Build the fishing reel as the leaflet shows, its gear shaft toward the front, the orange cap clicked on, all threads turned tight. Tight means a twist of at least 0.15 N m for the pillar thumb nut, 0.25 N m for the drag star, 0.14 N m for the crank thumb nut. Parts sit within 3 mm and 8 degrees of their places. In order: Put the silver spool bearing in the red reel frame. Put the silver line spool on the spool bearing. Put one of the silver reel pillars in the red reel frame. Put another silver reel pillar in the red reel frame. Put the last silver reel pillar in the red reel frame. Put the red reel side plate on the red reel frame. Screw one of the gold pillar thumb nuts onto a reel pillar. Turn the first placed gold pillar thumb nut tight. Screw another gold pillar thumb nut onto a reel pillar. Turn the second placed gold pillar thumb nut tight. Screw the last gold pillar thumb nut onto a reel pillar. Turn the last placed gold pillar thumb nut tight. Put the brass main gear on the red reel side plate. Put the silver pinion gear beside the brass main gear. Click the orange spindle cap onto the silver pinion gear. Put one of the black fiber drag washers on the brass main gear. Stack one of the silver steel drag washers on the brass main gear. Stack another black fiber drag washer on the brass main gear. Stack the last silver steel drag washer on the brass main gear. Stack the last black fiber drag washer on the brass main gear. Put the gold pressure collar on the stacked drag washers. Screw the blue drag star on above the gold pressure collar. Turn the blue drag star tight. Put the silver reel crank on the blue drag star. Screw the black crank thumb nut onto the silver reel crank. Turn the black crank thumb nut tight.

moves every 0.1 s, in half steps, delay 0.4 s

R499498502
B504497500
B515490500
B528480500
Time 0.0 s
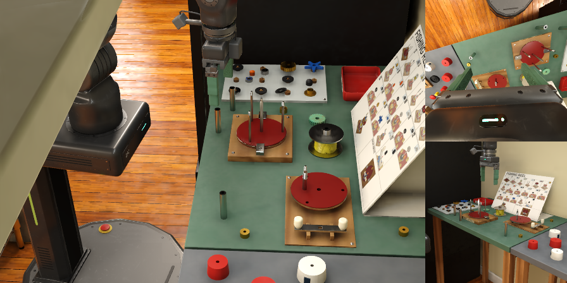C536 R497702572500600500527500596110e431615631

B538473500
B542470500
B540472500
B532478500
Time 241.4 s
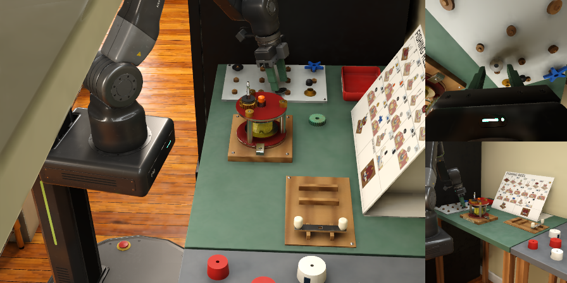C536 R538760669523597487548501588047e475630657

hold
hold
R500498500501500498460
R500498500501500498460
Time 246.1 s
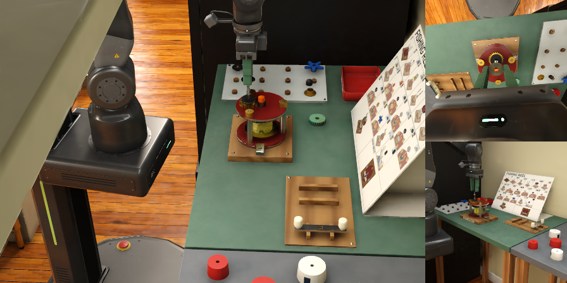C536 R513723615500600500510500599032e437613622

R497528500
R498536499
R500536500
R500528500
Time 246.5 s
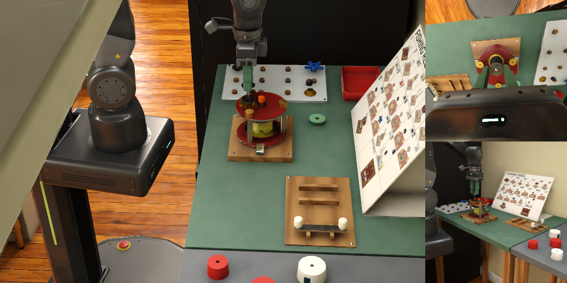C536 R513727615500600500510500599032e440613622

R498514499
R498504499
hold
hold
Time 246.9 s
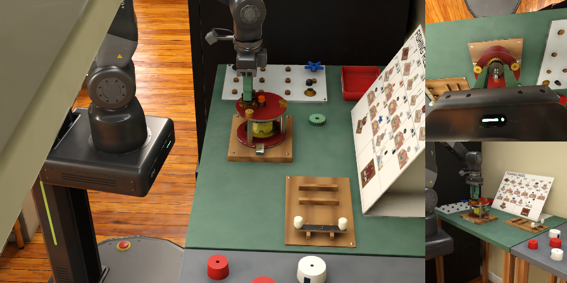C536 R513734615500600500510500599032e445614623

R500500500500500500510
R500500500500500500508
hold
hold
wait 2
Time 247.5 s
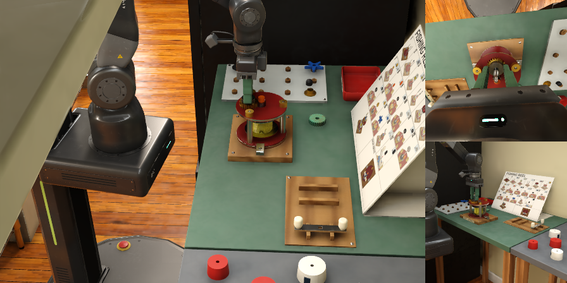C536 R513735615500600500510500599033e445614623

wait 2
R498474499500500500508
R499448502
R498422509
R499416523500498500500
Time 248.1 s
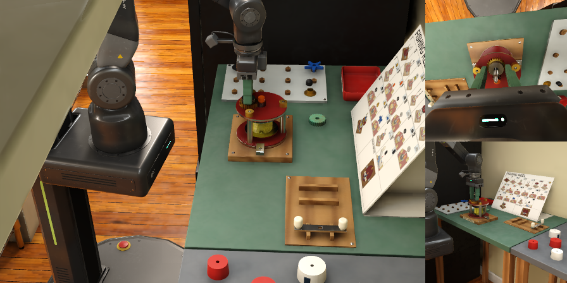C536 R513735615500600500510500599040e445614623

R498448554500494500500
R497492582500488500500
R498526597502486501500
R496542598502486501500
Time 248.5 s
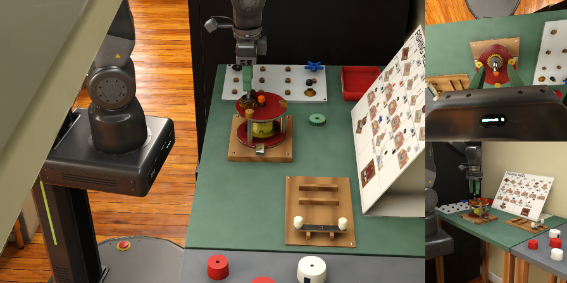C536 R513720617500600500510500600048e435613622

R496548595500488500500
R496548595500488500500
R495548597502488501500
R495548597503488500500
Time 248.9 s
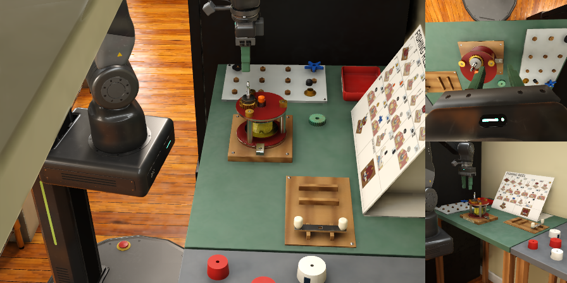C536 R512723636500600500501500600048e437613624

R496548595503488500500
R496548595501486498500
R496548595501488498500
R496548595503488500500
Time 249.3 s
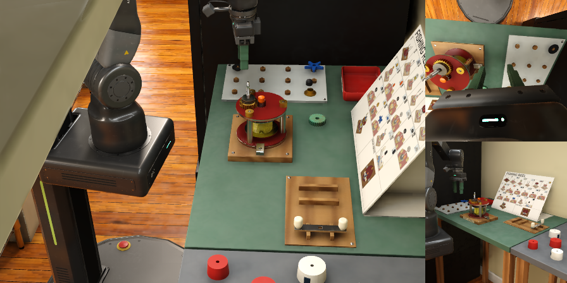C536 R511733656500600499492501600048e445614632

R495548594502488501500
R496548595502488501500
R496548595501488498500
R496548590501490498500
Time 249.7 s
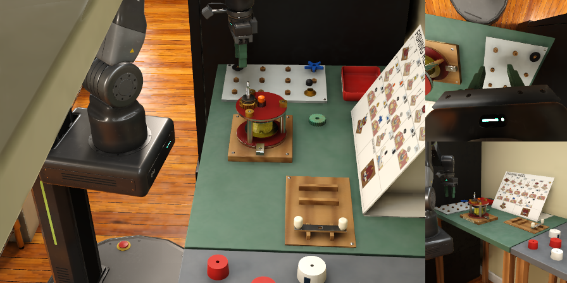C536 R510743676500600499483501599048e454618645

R495546570503490500500
R497538548503492500500
R497522524
hold
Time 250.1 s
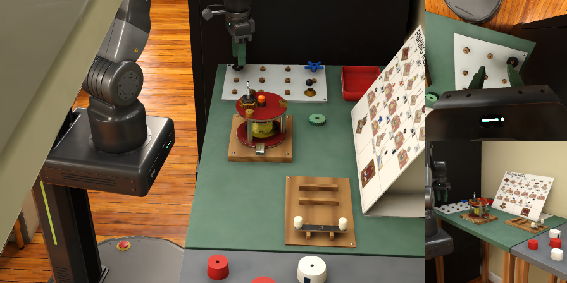C536 R509753696500600499475501597048e460625660

R498500499
hold
hold
R500510500
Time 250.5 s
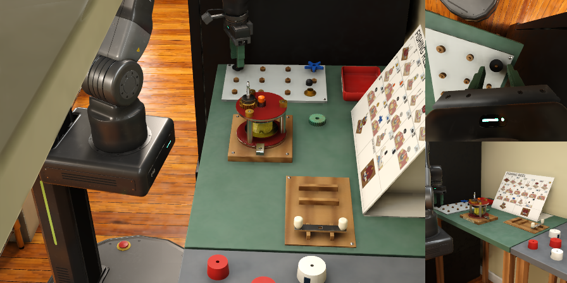C536 R509758703500600500472500596048e462628667

R498520499
R498522499
R498516499
R500508497
hold
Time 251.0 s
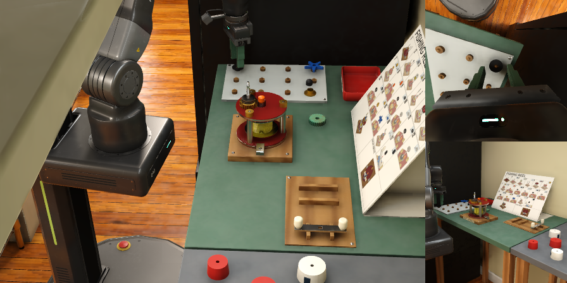C536 R509760703500600500472500596048e463629668

hold
hold
R498498499500500500460
R498498499500500500460
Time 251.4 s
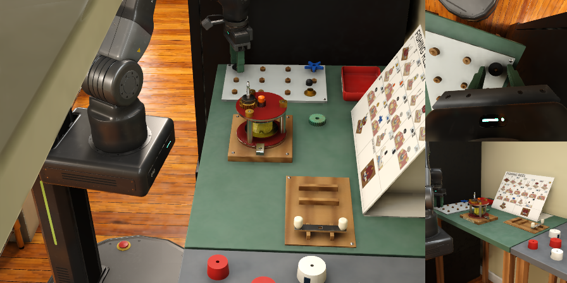C536 R509763703500600500472500596048e464630669

R500500500500500500460
hold
R498500499500500500466
hold
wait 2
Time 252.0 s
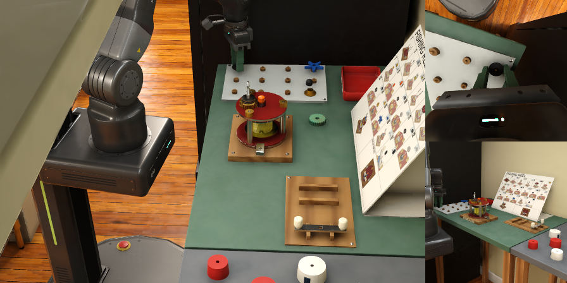C536 R509763703500600500472500596032e464631669

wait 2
R500482482500502500500
R500466463500506500500
R501452435500508500500
R502450416500508500500
R504450408500510500500
R502452406499512502500
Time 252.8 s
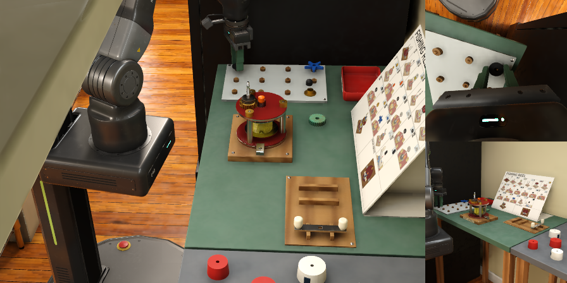C536 R509759700500600500474500596032e462628666

R502452406497512500500
R502452403498512499500
R502452403500512500500
R502452403500512500500
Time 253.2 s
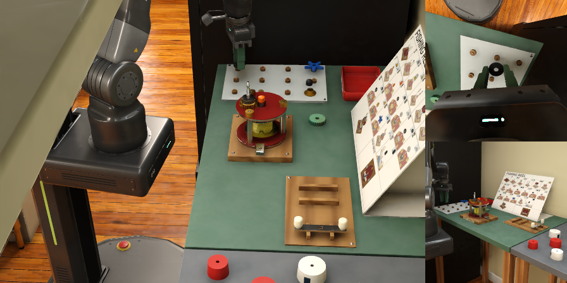C536 R510749682500600501481499598032e457621650

R504452405497512500500
R502452406497512500500
R502452406498512499500
R504452405498512499500
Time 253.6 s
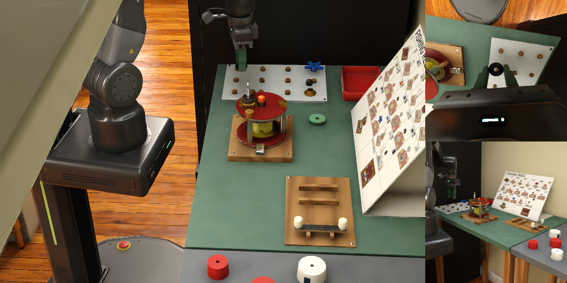C536 R511739662500600501489499599032e449616636

R504452405499512502500
R504452405499512502500
R504454405497512500500
R504462408497512500500
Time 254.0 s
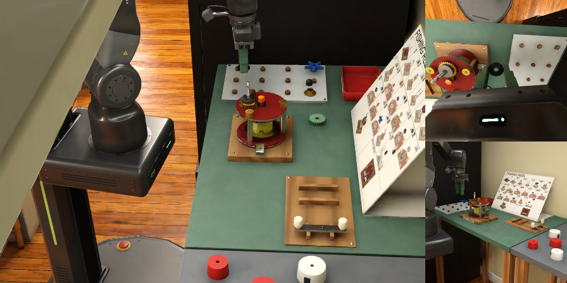C536 R512729642501600500498500600032e440613626

R504486426498510499500
R504510450498506499500
R501514474
hold
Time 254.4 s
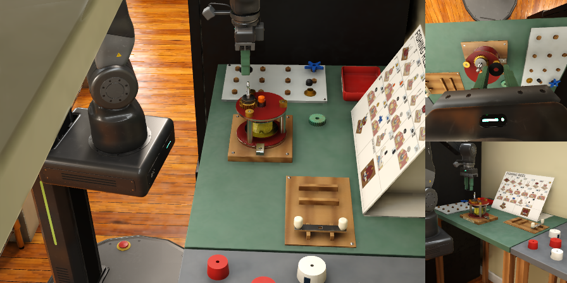C536 R513719622500600500507500600032e434613622

hold
hold
R500506500
R500514500
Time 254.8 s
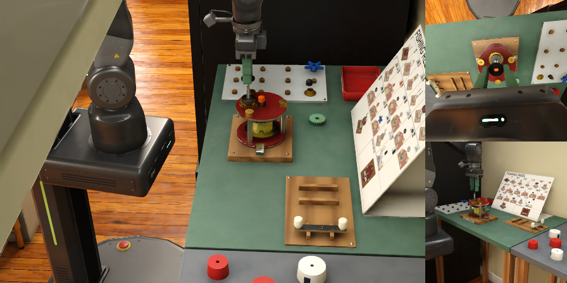C536 R513721615501600500510500600032e435613622

R500518500
R500518500
R500520500
R498522499
R498528499
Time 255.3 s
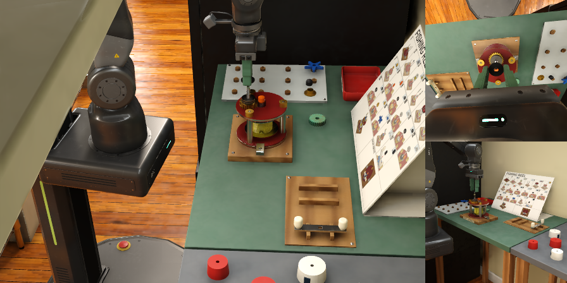C536 R513723615501600500510500600032e437613622

R500534500
R500532500
R500526500
R498514499
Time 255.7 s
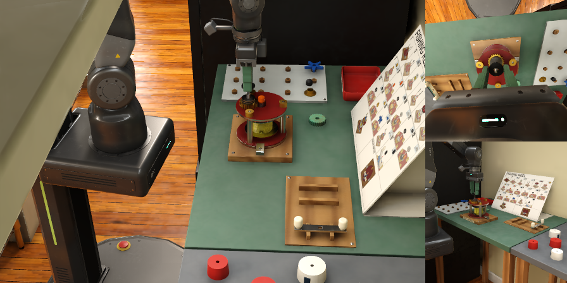C536 R513728615501600500510500600032e440613623

hold
hold
hold
R500500500500500500510
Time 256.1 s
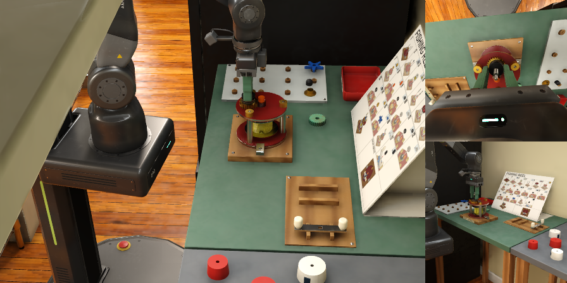C536 R513734615501600500510500600032e444614623

R500500500500500500507
hold
hold
hold
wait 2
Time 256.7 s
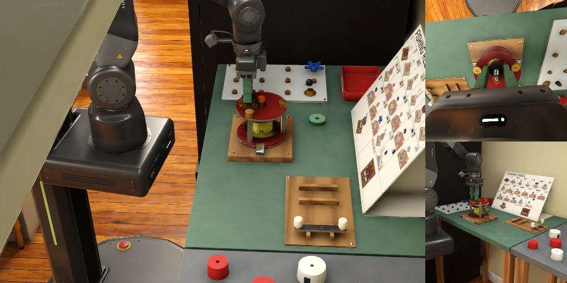C536 R513734615501600500510500600032e445614623

hold
R517484505500498500500
R539472513500494500500
R567472521500488500500
R587480531500484500500
R592498546500482500500
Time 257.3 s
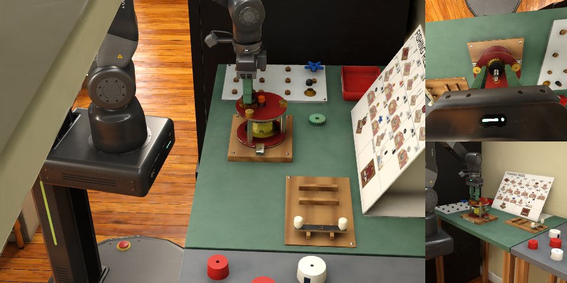C536 R515733615501600500509500600039e445614623

R582516561500482500500
R570532572500484500500
R560540577501486498500
R553548579501486498500
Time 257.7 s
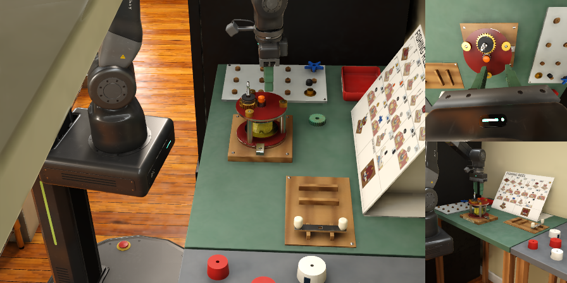C536 R531729622501600499499501600039e456616626

R546552581501486498500
R543554581500486500500
R541554581500486500500
R541556581503488500500
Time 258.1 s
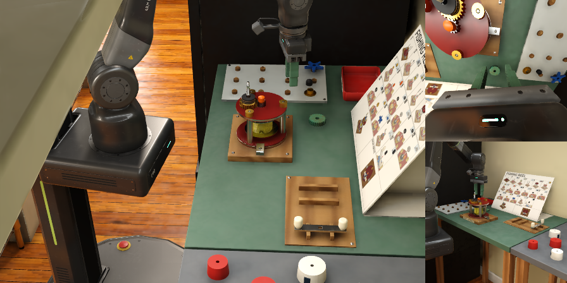C536 R545737638500600499488501599039e471622634

R537554576503488500500
R531550559501490498500
R520540541501492498500
R508522521501494498500
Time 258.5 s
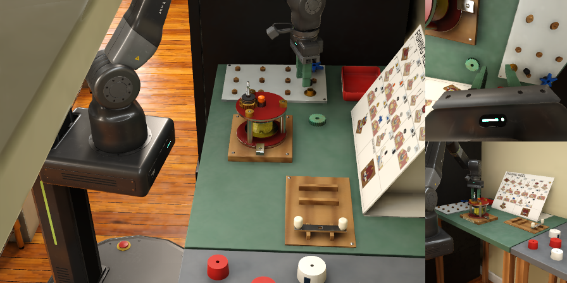C536 R554749656500600499478501597039e484631645

R502506507
hold
hold
hold
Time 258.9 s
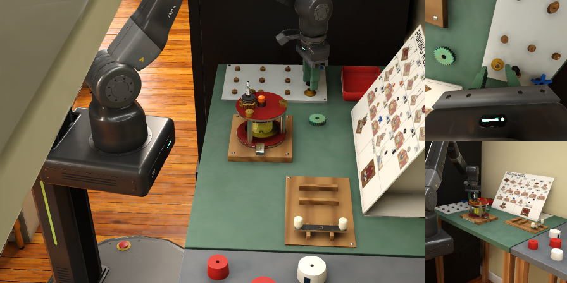C536 R559758666500600500472500596039e491638651

hold
R497496497
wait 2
R496498499
hold
R498500499500500500492
